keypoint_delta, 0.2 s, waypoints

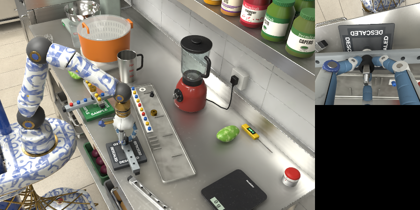R -120 1006 941, 0 100 -1, 20 1 98, 22, tips 0 -20 146, 16 9 146, -16 9 146. Base. Camera 1107, 1 65 76, 100 -2 0

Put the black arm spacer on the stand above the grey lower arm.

R500504500503500515497500486t500515493i483488490m516488490 B500500500
